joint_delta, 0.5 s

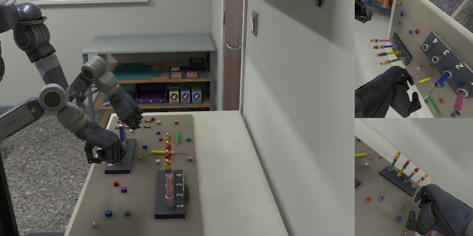R joints -91 -53 99 120 47 -79 20, 424 -318 920, 0 0 -100, 100 1 0, 14, tips 17 26 106, 17 68 108, 7 44 74, -10 40 66, -21 39 59. L joints -21 27 -21 103 -9 -96 -53, 476 14 904, 50 51 -70, -32 86 41, 10, tips 17 -29 106, 18 -64 108, 6 -44 74, -10 -40 66, -21 -39 60. Torso joints 558. Base. Camera 631 -1271 1462, -1 92 -39, 100 0 -3

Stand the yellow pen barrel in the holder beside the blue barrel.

R500500500501500500500500t500500500m500500500r500500500l500500500 L537614590279705481411501t500500500i500500500m500500500r500500499l500500500 B500500500
